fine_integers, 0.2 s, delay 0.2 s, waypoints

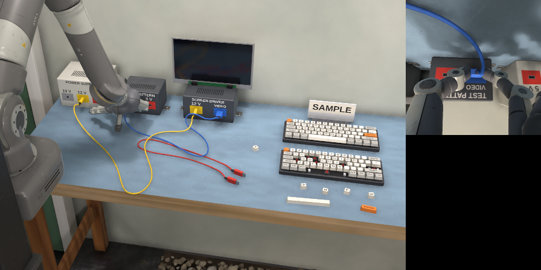R 658 -64 866, 73 8 -68, -8 100 2, 15, tips 0 -15 175, 30 126 155, 0 23 176, -30 127 155. Camera -733 -653 1822, 79 20 -58, 24 -97 0
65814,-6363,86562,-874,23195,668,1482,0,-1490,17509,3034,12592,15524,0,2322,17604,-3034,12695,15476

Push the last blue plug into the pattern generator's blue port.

66585,-6185,86562,-893,23254,630,0,0,-22,16907,3034,12598,15516,0,-189,16557,-3034,12716,15516
